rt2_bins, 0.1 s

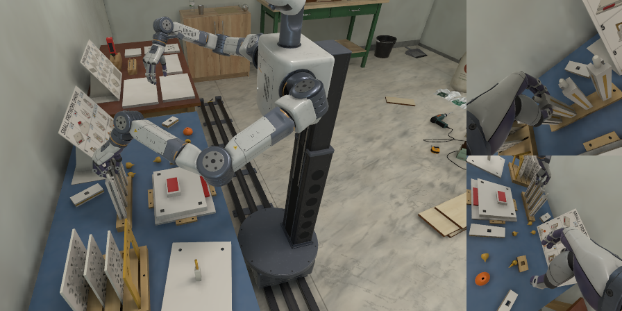R 500 -380 328, 0 0 -100, 65 76 0, 70, tips 16 4 125, 24 90 126, 6 89 125, -10 40 66, -22 39 60. L 710 82 203, 0 1 -100, -100 -1 0, 20, tips 15 -31 124, 23 -66 125, 6 -66 124, -10 -41 57, -22 -41 52. Base. Camera 476 942 895, -18 -76 -63, -97 24 -1

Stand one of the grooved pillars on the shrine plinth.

0 128 128 128 128 128 128 69 128 128 128 128 128 128 128 128 128 128 128 128 128 128 128 128 128 136 128 128 127 242 128 128 128 128 128 128 128 128 128 128 128 128 128 128 128 128 128 128
